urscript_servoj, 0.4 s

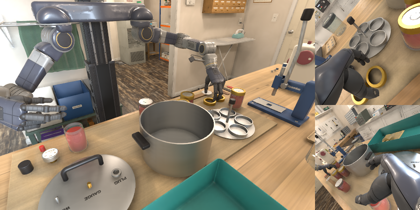R joints 71 51 -45 76 112 -95 9, 455 -297 204, -24 91 -34, 97 26 1, 80, tips 15 -1 124, 24 94 126, 6 94 125, -10 40 66, -21 39 59. L joints 87 76 -91 98 79 -55 -4, 473 383 61, -1 1 -100, -97 25 1, 73, tips 15 -3 125, 24 -91 126, 7 -92 126, -10 -40 66, -21 -39 60. Torso joints 591. Base. Camera 966 -279 450, -72 48 -50, 55 83 0
servoj([1.2349, 0.8869, -0.7858, 1.3328, 1.9491, -1.6566, 0.1639]) # right
rq_move(42) # right
set_thumb([0.015, -0.001, 0.124]) # right
set_index([0.024, 0.094, 0.126]) # right
set_middle([0.006, 0.094, 0.125]) # right
set_ring([-0.010, 0.040, 0.066]) # right
set_little([-0.021, 0.039, 0.059]) # right
servoj([1.5132, 1.3339, -1.5882, 1.7097, 1.3726, -0.9520, -0.0705]) # left
rq_move(60) # left
set_thumb([0.015, -0.003, 0.125]) # left
set_index([0.024, -0.091, 0.126]) # left
set_middle([0.007, -0.092, 0.126]) # left
set_ring([-0.010, -0.040, 0.066]) # left
set_little([-0.021, -0.039, 0.060]) # left
set_torso([0.591])
set_base([0.000, 0.000, 0.0000])

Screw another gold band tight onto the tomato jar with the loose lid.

servoj([1.5162, 1.2959, -1.6116, 1.6983, 1.3400, -0.9208, -0.0819]) # left
set_little([-0.022, -0.039, 0.060]) # left
set_base([0.000, 0.000, -0.0001])
